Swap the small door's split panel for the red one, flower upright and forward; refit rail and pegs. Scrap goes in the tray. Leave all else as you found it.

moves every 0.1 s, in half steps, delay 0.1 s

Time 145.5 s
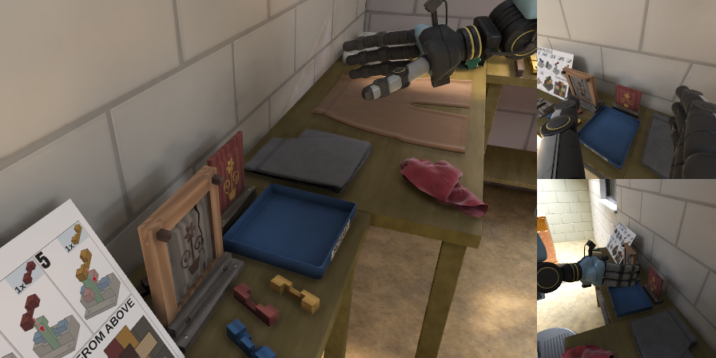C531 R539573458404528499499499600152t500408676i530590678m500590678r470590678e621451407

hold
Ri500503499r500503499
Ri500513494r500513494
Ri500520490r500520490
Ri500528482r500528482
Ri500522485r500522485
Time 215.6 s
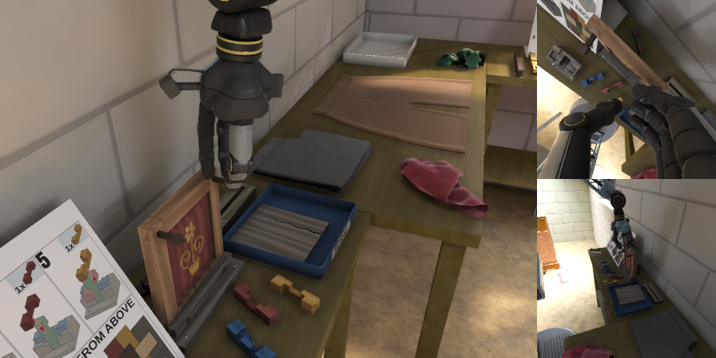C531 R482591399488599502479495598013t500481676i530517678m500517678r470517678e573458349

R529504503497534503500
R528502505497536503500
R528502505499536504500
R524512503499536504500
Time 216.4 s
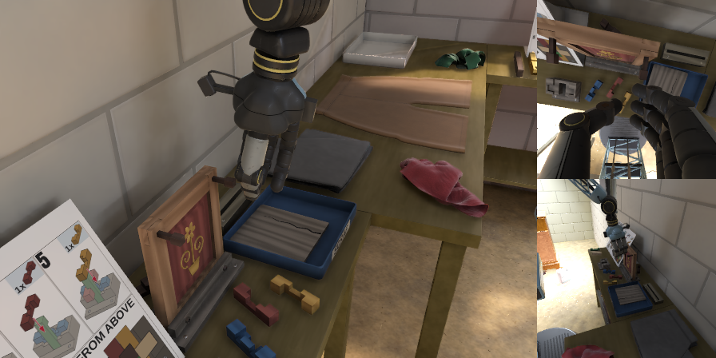C531 R490597400484599505529500596013t500481676i530517678m500517678r470517678e577457345

R500524500499516502500
R501510498
R502504501500502500500
hold
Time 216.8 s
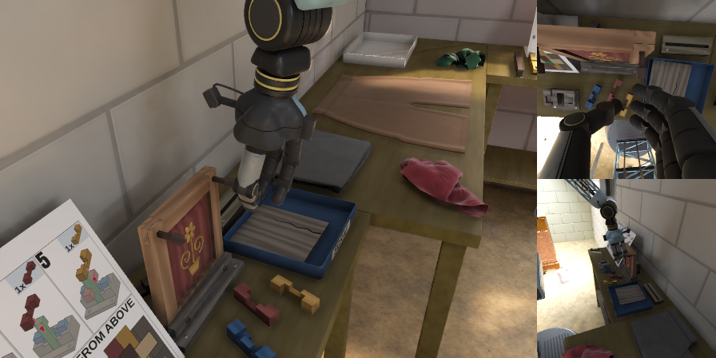C531 R490602400484599506538500592013t500481676i530517678m500517678r470517678e572460342

hold
R492500503
R484500508
R482500508
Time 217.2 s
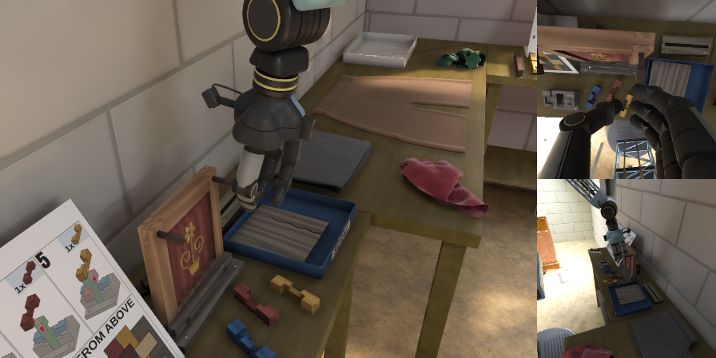C531 R489602401484599506538500592013t500481676i530517678m500517678r470517678e571460342

R484500508
R484498508
R479500509
R477500510
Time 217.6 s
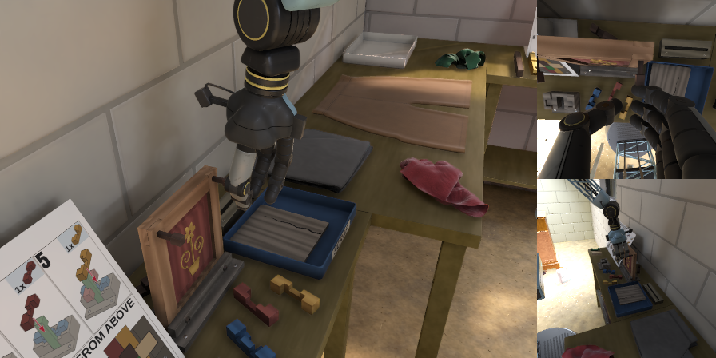C531 R486602402485599506539500592013t500481676i530516677m500517678r470517678e568462342

R477498510i500502501
R477498510
R478498511i500503501
R476498512i500503502
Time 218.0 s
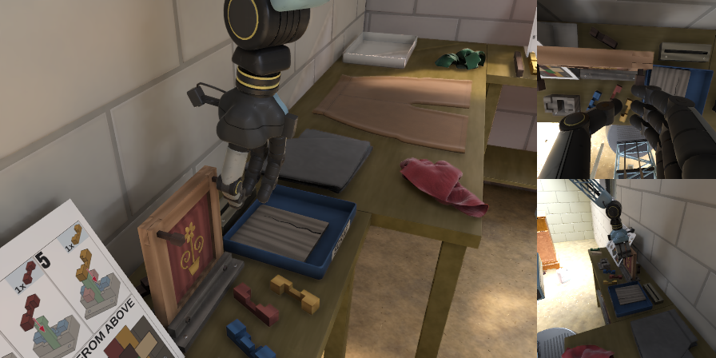C531 R484602402485599506539500592013t500481676i530516677m500517678r470517678e566463342

R474500511i500504502
R474500511
R476498512
Ri500505502
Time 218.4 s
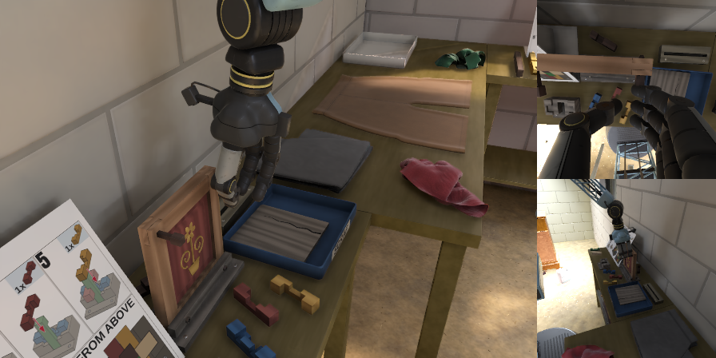C531 R482602403485599506539500592013t500481676i530516677m500517678r470517678e564464342

R476500512
hold
Ri500506502
R478498511i500506503
R491498505i500507503
R508500497
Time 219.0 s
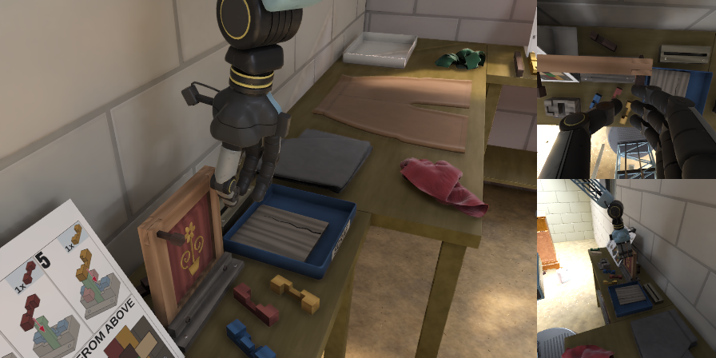C531 R482602403485599506540500592013t500481676i530516677m500517678r470517678e564464342

R519500473
R523500449e531490476
R507498423i500498499
R483500409i500496498
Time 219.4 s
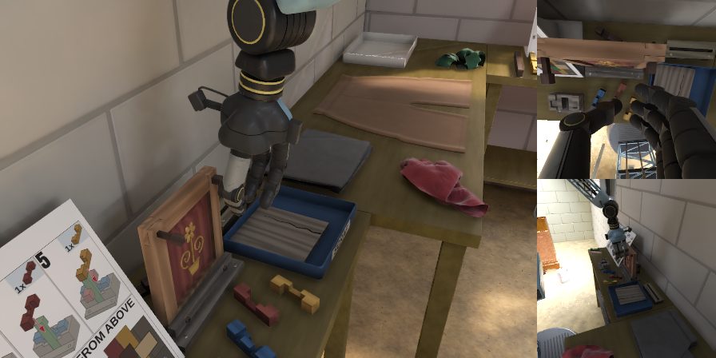C531 R485602393484598506539500592013t500481676i530522680m500517678r470517678e571461338

R472502404
R472500404i500497499
R473500412
R474500420
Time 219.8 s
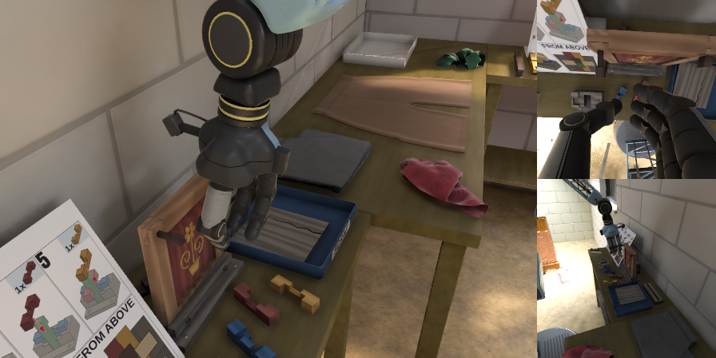C531 R479602373484599507539500592013t500481676i530518678m500517678r470517678e573464327

R476500441
R485500462
R492500482
hold
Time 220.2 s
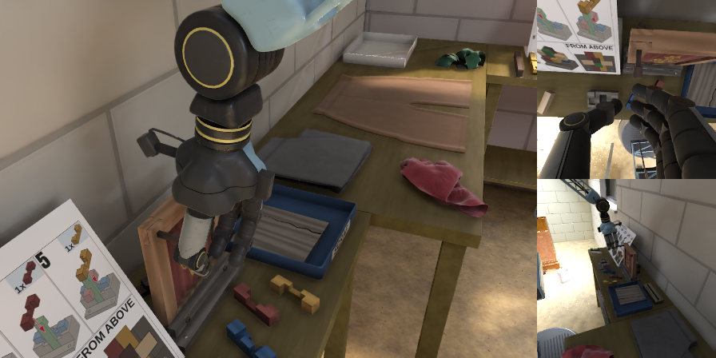C531 R475602363484599507538500592013t500481676i530517678m500517678r470517678e573466323

hold
hold
hold
R492500503
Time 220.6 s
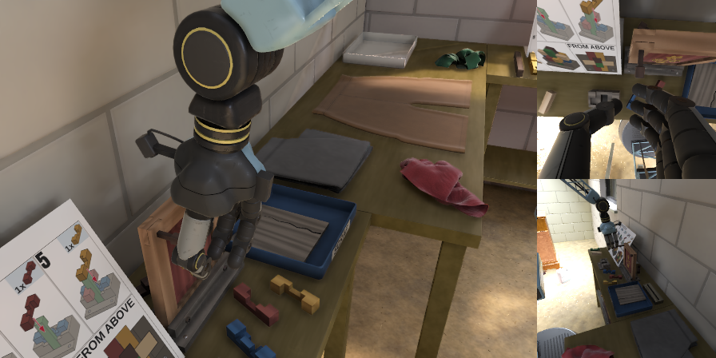C531 R475602363484599507538500592013t500481676i530517678m500517678r470517678e573466323

R484500507
R482500508e483510493
R484498507
R485498505
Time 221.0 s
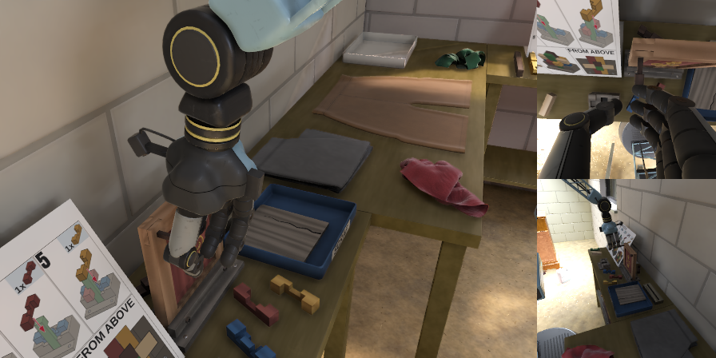C531 R473602364485599507538500592013t500481676i530517678m500517678r470517678e570468322

R482498508
R479500509
R477500508
R477498510
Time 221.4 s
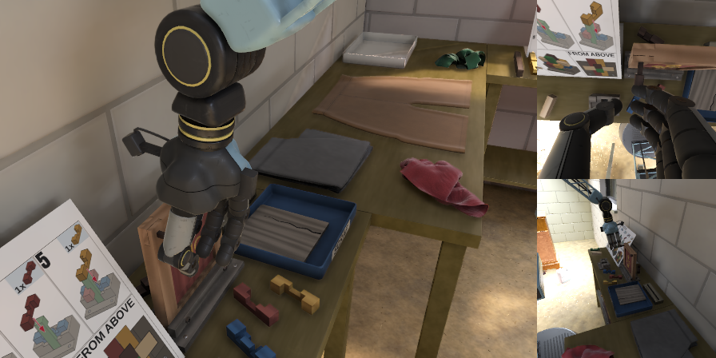C531 R471602365485599506539500592013t500481676i530517678m500517678r470517678e568468321

R476498512
R476500512i500502501
R477500510
R476500512
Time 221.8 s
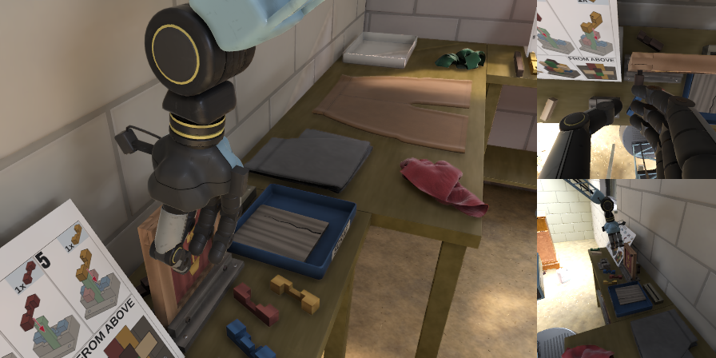C531 R468602366485599507539500592013t500481676i530517678m500517678r470517678e566470322

R473500513
R473500513
R474498511
hold
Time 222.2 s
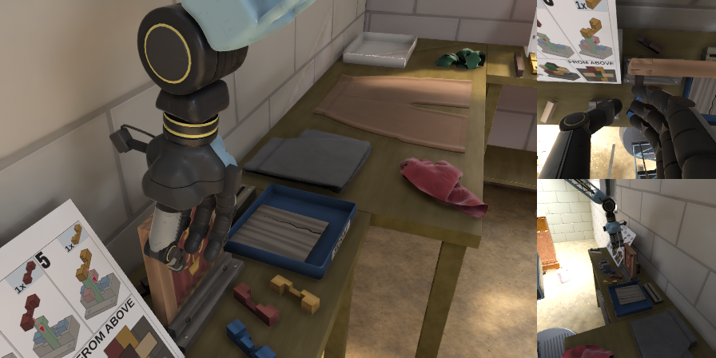C531 R467602367485599507540500592013t500481676i530517677m500517678r470517678e564471322

R474500511i500503501
Ri500502502
hold
R477500510
R489500506i500503502
R502500501
